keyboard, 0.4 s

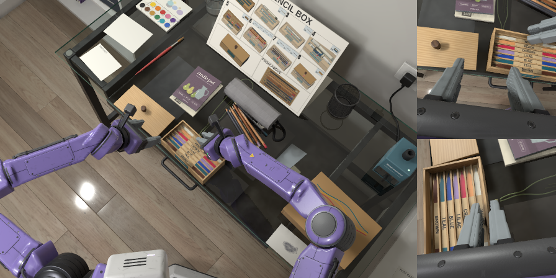R -7 1258 514, -47 75 47, 71 1 70, 14. L -172 1179 503, 46 76 45, 70 -1 -71, 63. Base. Camera 2058, 1 93 38, 100 -1 0

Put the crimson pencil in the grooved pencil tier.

R> d10 r19 s2 e1 z3
